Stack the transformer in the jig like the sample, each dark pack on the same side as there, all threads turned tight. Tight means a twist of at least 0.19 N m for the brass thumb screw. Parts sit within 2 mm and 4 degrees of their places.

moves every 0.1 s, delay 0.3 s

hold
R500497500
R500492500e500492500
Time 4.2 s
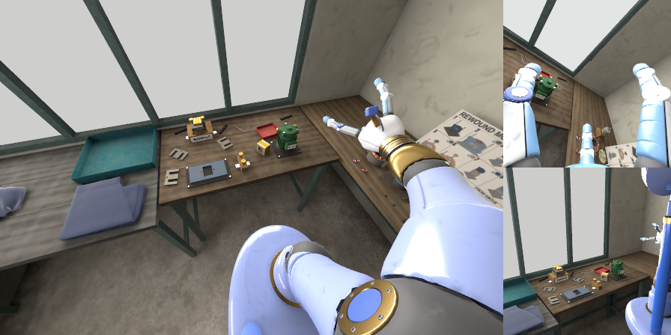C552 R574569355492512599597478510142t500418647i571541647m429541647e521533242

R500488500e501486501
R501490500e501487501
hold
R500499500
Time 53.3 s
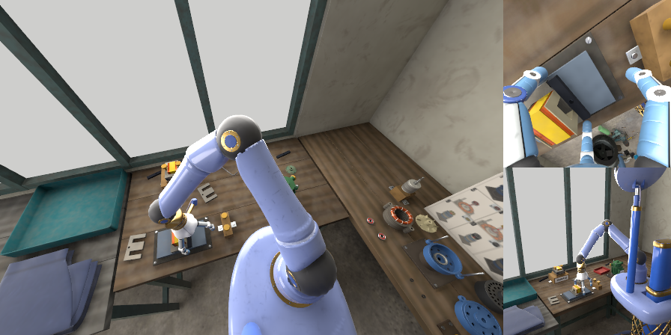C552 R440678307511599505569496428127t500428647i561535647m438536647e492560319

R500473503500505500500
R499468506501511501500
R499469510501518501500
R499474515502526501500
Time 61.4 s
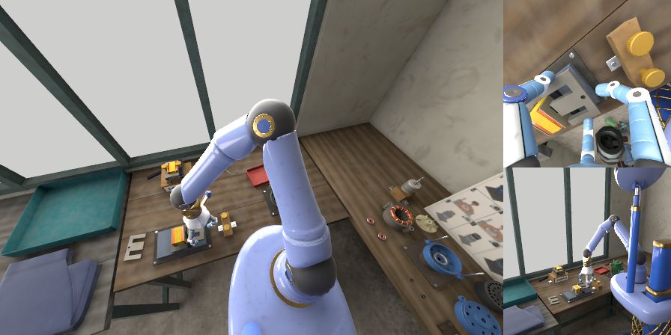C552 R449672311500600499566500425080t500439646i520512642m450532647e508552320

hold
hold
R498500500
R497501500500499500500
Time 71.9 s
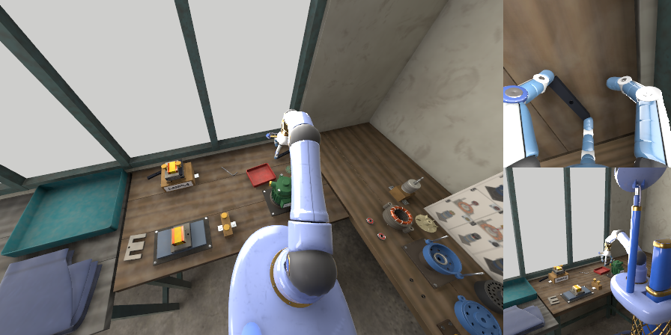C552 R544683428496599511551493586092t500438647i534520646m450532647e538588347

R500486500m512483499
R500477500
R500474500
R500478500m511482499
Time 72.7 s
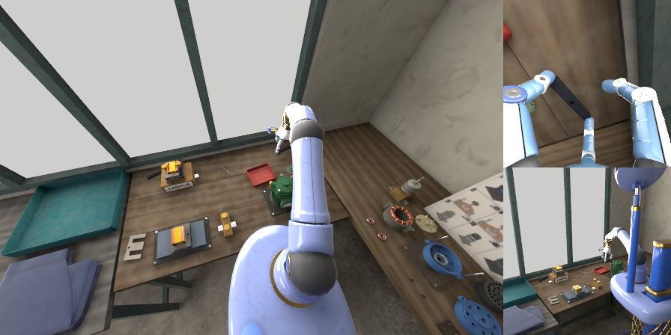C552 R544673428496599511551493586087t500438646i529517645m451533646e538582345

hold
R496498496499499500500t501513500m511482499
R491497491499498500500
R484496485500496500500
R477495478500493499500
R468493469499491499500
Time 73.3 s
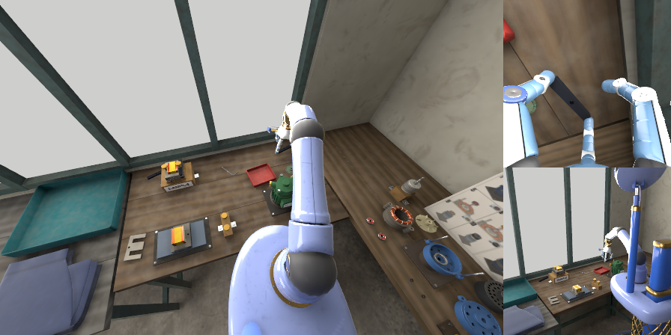C552 R544673428496599511551493586087t500438646i529517645m451532646e538581345

R463493463499490499500
R459493460499488499500
R458494458499488500500
R458495458498488500500
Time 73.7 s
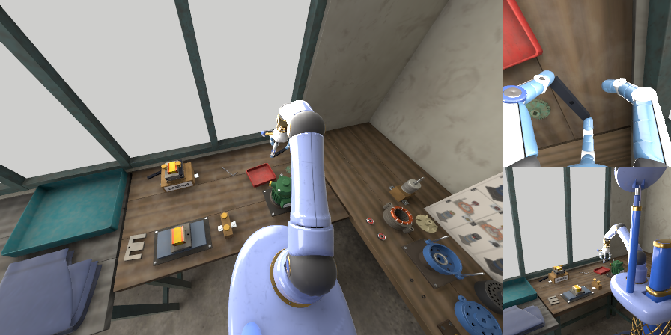C552 R534671419495599510543493590087t500438646i529517645m450532646e533571340

R457495458498488499500
R457495458498488499500
R458495458499488500500
R459496458499488500500e489485481
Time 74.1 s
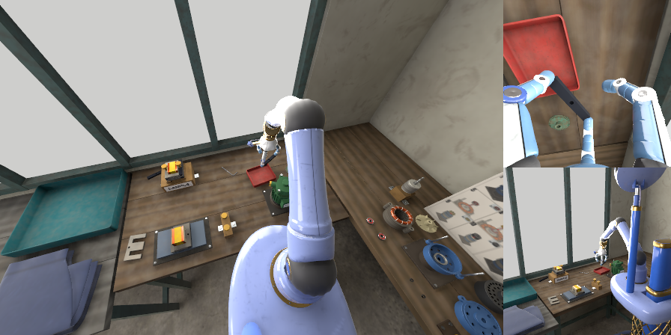C552 R516669402494599509527493596087t500438646i529517645m450532646e526558330

R458496458498488500500
R457496458498488500500
R458495458499488500500
R458496458499488500500
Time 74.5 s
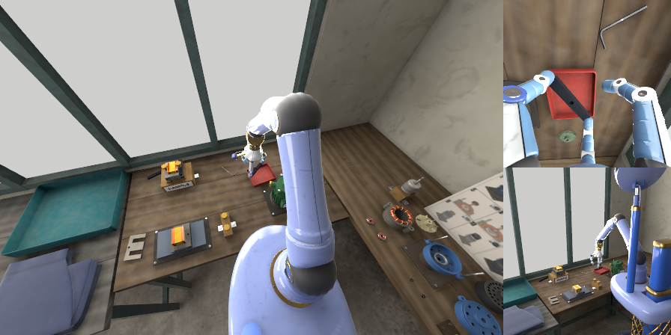C552 R500667386494600508511493599087t500438646i529517645m450532646e520550321

R458496458499488500500
R457496458499488500500
R458495458499488500500
R458495458499487500500
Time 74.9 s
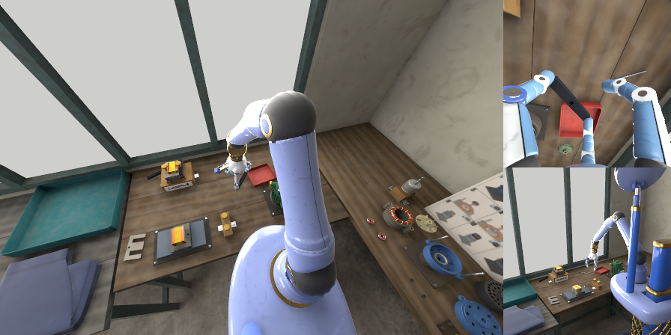C552 R479665366493600505492494599087t500438646i529517645m450532646e513545313

R458496459499488501500
R458496458499488501500
R458496458499488501500
R458495459499488500500
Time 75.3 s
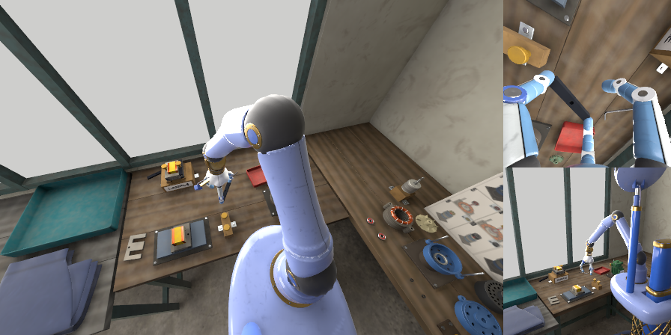C552 R461663349492600503474495596087t500438646i529517645m450532646e506543306

R458496458499488500500
R458496458500488501500
R459496459500488502500
R459497459500488501500
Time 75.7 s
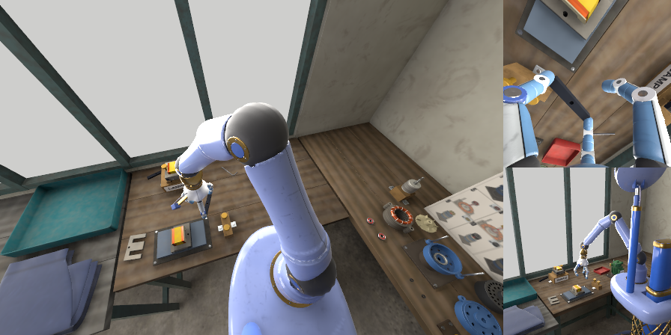C552 R442662331491600501457496590087t500438646i529517645m450532646e499543301

R459499460500488501500
R464503465499490501500
R471508470499491501500
R478514478500494501500
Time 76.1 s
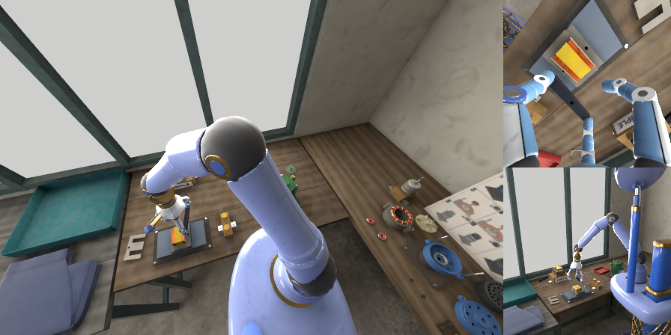C552 R424661314491600499442495581087t500438646i529517645m450532646e490546296

R485518485500496501500
R493519493
R498517498500499501500
R500513500
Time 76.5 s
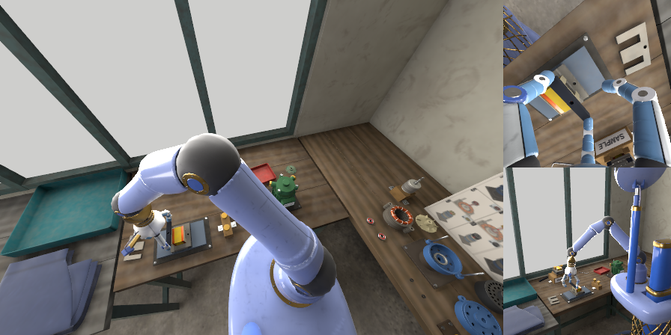C552 R411664301490600498432495573087t500438646i529517645m450532646e481551293

R501508500
R500503500
hold
hold
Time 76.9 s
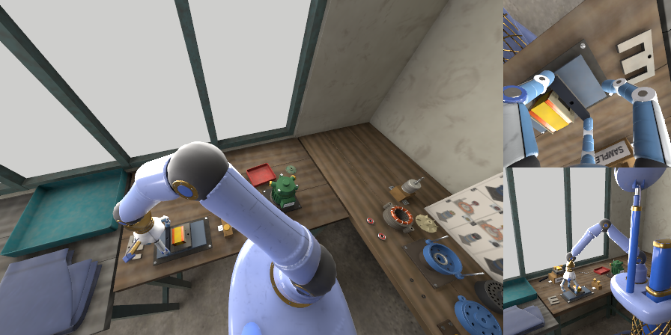C552 R409672299490599497430495572087t500438646i529517645m450532646e476555294

hold
R502501500
R504503501
R505505502500501499500
R504505502
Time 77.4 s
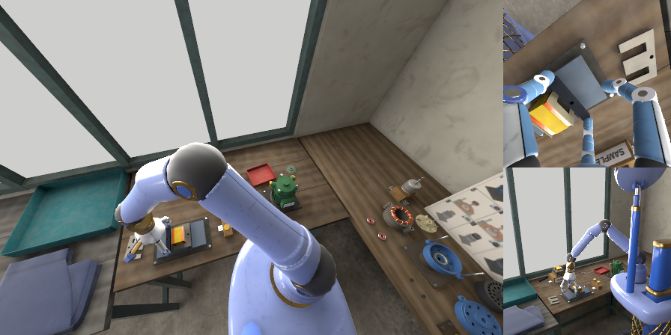C552 R409673299489599497430494572087t500438646i529517645m450532646e476556294

R503503500
R502502500
R501501500
R500502500
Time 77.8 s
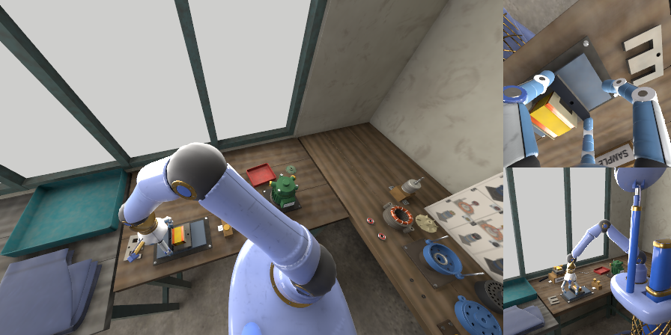C552 R410675300490599497431495572087t500438646i529517645m450532646e476556294

hold
hold
hold
R501499501
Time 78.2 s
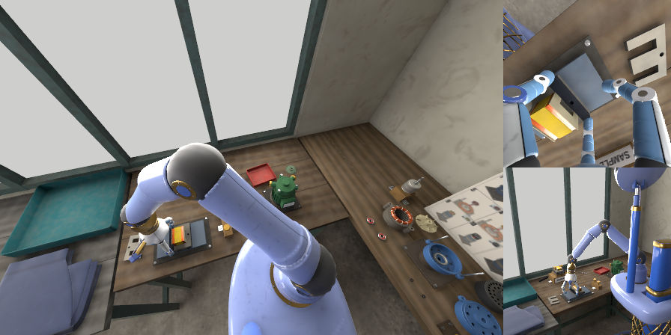C552 R411676300490599498431495572087t500438646i529517645m450532646e476556294

R501498501
R500498501
hold
R500500500
R501501500
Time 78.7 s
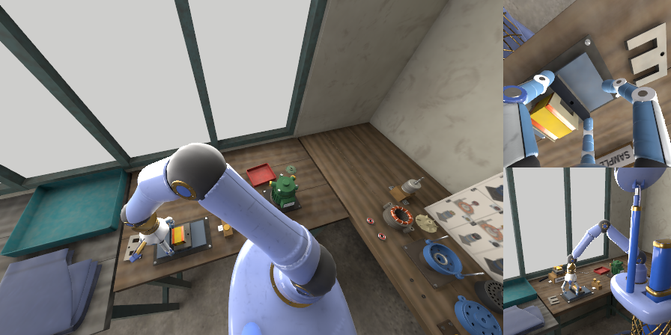C552 R411675300490599498431495572087t500438646i529517645m450532646e476556294

hold
hold
hold
R500500500t501507500m506493500
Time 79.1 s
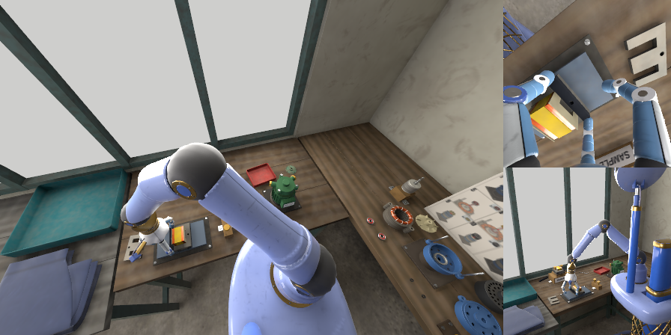C552 R411676300490599498431495572087t500438646i529517645m450532646e476556294

Rt500499500m500500501
Ri501501500m499500500
Rt500498500i502501500m499500500
Rt500498500i503502500m498500500
Rt500498500i503502500m498501500
Rt500494500i512507501m492503500
Rt500491500i521512501m488504500
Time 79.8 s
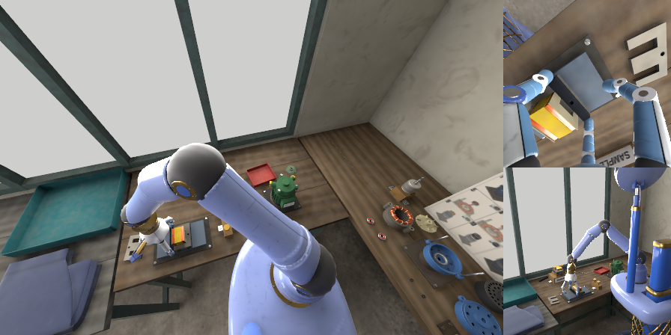C552 R411676300490599498431495572091t500436646i530518645m448533646e476556294

Rt500489500i527516501m487505500
Rt500495500i521512500m493502500
Rt500501500m499500500
Rt500505500m503498500
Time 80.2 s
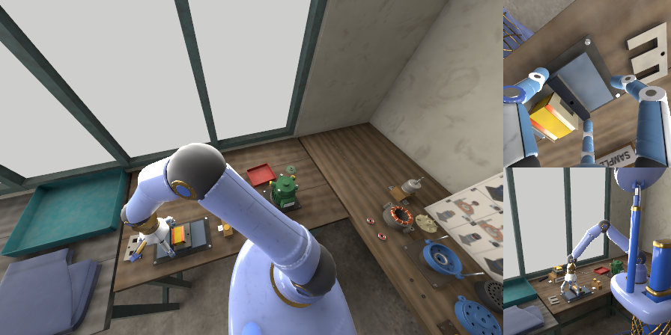C552 R411676300490599498431495572115t500428646i546526647m439537647e476556294

Rm504498500
hold
R500498500m501499500
R500495500
R495491500
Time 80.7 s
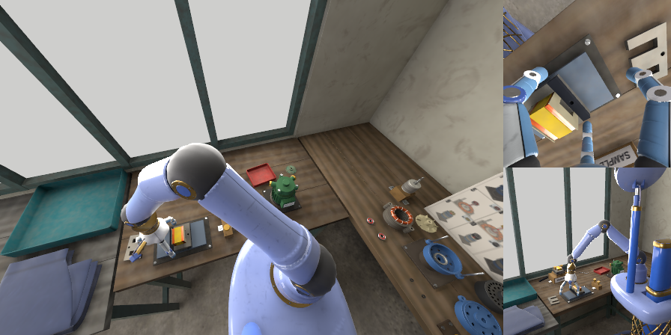C552 R411676300490599498431495572128t500428646i562536646m437536647e476556294

R488489499
R479489497500501500500
R469490495500503500500
R458493494500503500500
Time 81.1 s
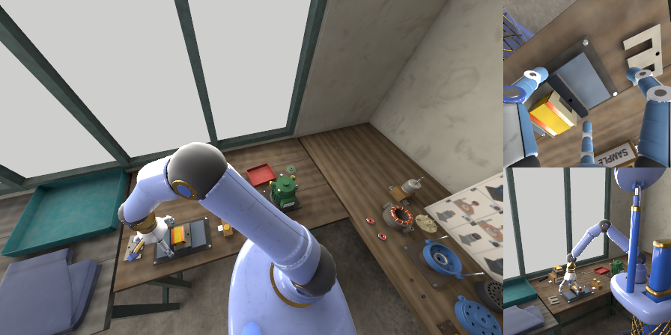C552 R409673300490599498431495572127t500429646i562536646m438536647e476556294

R449497494500504500500
R448502494500504501500
R451506494500503501500
R459507494500503501500
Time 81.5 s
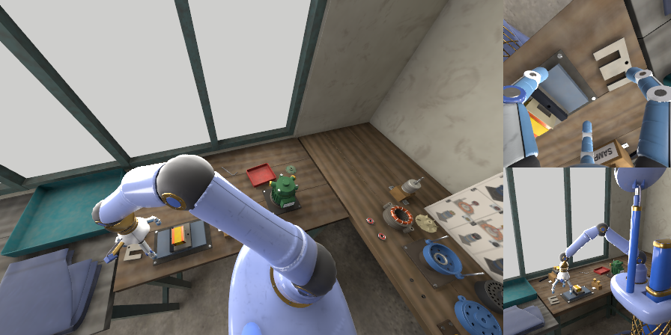C552 R395670298491600498434495575127t500429646i562536646m438536647e470561292

R469508496
R480508498
R489507499500501501500
R496504500
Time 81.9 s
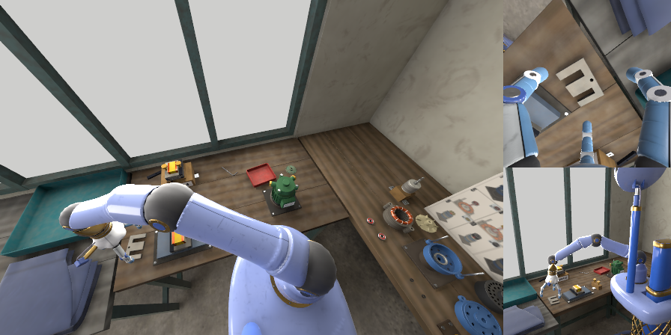C552 R376672296491600498437496578127t500429646i562536646m438536647e458578289

hold
R500500501
hold
hold
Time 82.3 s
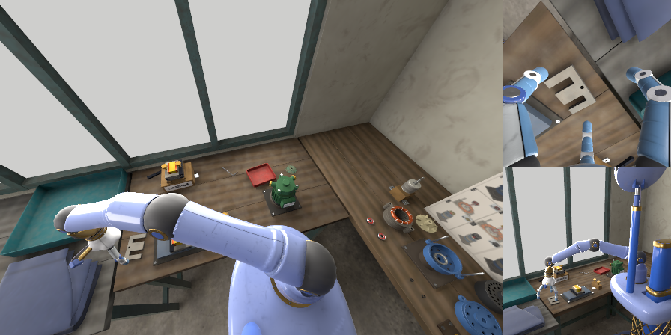C552 R372674295491600498438496578127t500429646i562536646m438536647e454586287

hold
R500506500
R500514500
R500519500501501500500
R500519500t500503500i497498500m503499500
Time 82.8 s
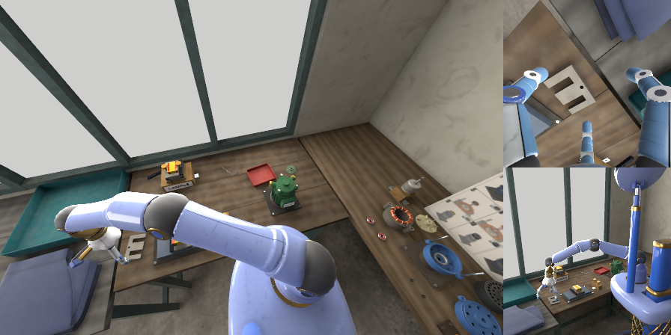C552 R371674295490599498438495578127t500429646i562536646m438536647e455586287

R501515500t500508500i492495500m507496500
R501510500t500511500i489494500m510494500
R500504500t500510500i489494500m510494500
Rt500500501i489494500m511493500
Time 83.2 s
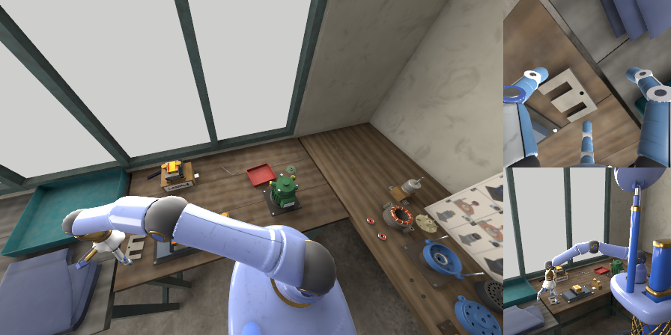C552 R371681296490600499439495579126t500429646i561535646m438536647e453590287

Rt500493501i489493501m512493501
Rt500497500i499499500m503498501
Rt500507501i494496500m508495502
Rt500515500i487492498m518489500
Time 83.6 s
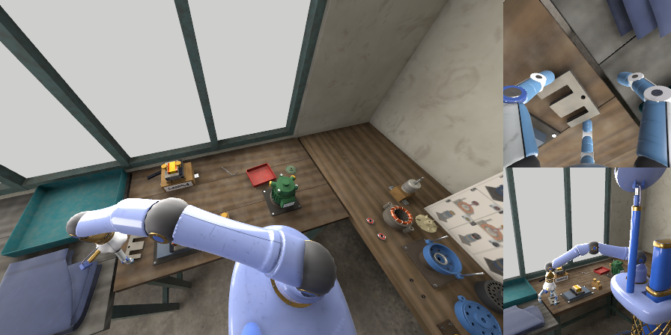C552 R371684296490600500439494579107t500438646i550529646m444533646e453591287

Rt500518501i480489497m525485499
Rt500515500
Rt500523498i486492496m528480496
Rm526477496
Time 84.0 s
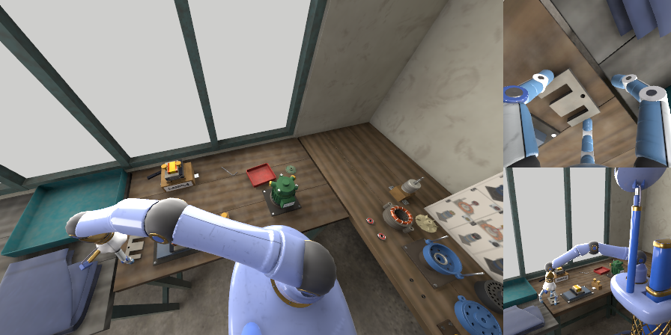C552 R371684296491600500439494579097t500438647i540523646m447532646e453591287

R499499499t500523498m525476496
R499495499i498499500m522473496
R500486500
R501476500m520471496
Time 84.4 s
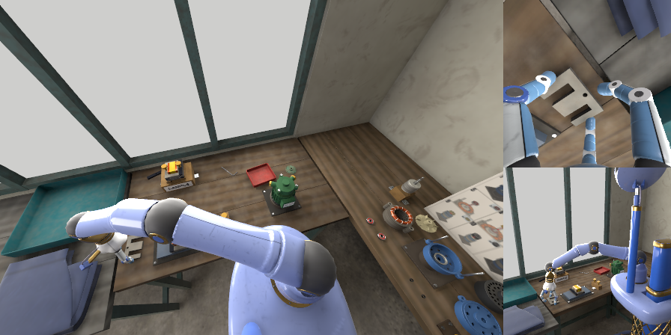C552 R372684296491600500439494579079t500440647i521512642m454535646e453591287

R501474500
R500477500m519470496
R500485500
Rm519469495
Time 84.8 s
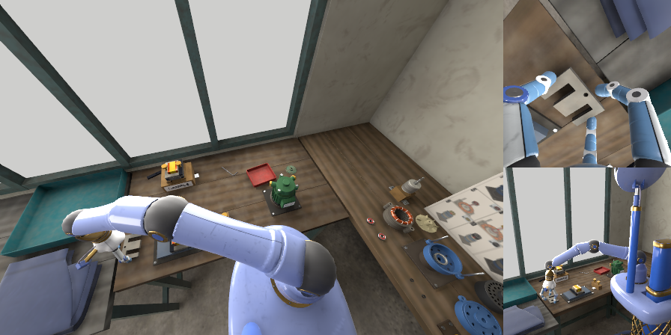C552 R372679295490599499439494579077t500441647i519511642m455536646e454588287

hold
hold
R504497500500499499500
R509495500m519469495
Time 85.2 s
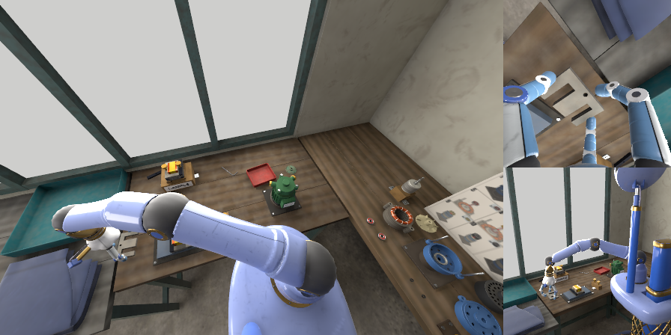C552 R372673295490599499439494579077t500440646i519511642m454535646e455585287

R517493501500499500500
R525491502500498500500
R534490503500497499500
R540492503500497499500t501523499m518469495
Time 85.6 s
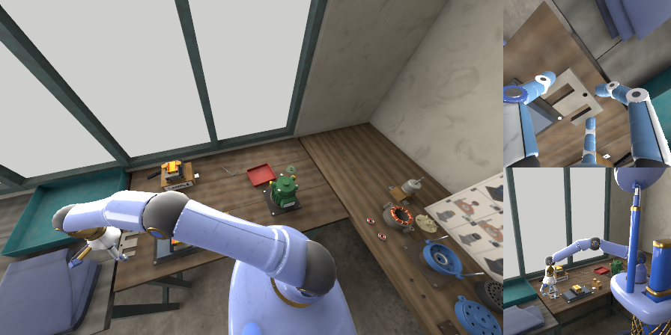C552 R373672295490600499438495578078t500440646i519511642m454534646e456583287

R542495503500497499500
R540499502500497498500
R532502502500497498500
R525503502
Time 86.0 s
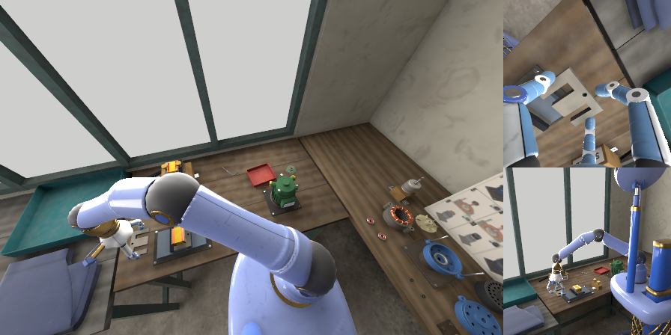C552 R384670296490599499436494577078t500439646i519511642m453534646e464568289

R516503501500499499500
R508501501
R503500500
hold
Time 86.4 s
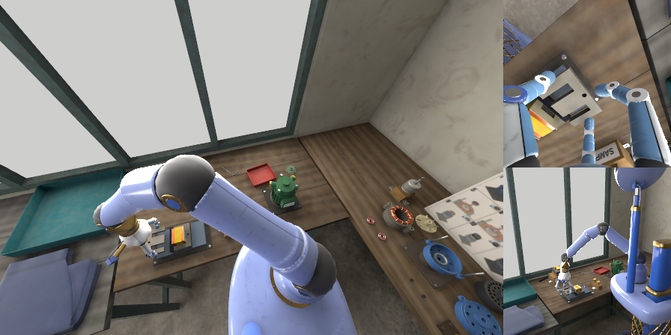C552 R400670297491600498433495574078t500439646i519511642m451533646e472559291

R501499500
hold
hold
R501500500
